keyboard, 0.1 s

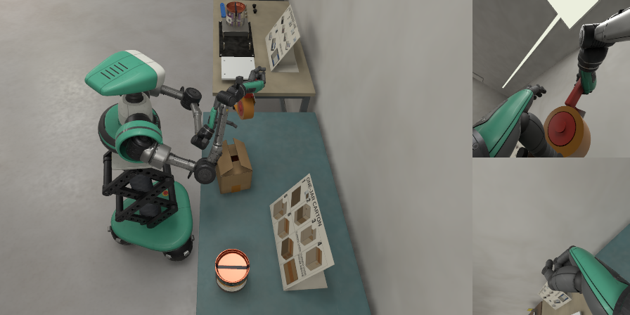R 130 849 1207, 16 -21 96, 96 28 -10, 0, tips 35 65 102, 21 42 64, 6 41 64, -9 37 61, -23 35 59. L 25 1045 1158, 94 -16 30, 30 81 -50, 96, tips 15 33 109, 21 -126 111, 4 -126 112, -13 -127 108, -30 -122 87. Base. Camera 2209, 3 77 64, 100 -4 0

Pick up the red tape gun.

L> a2 f1
